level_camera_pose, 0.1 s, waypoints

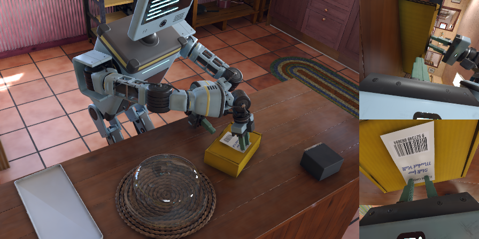R 316 1019 1117, 23 96 -14, 54 -1 84, 28. L 189 1035 1217, 63 23 -74, 15 -97 -18, 0. Base. Camera 1104, 3 63 78, 100 -5 0
R579755529523596486554499584028 L547759554563523426515403482000 B500500500

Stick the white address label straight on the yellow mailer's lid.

R579756529522597488554498584028 L551761552562524426515403481000
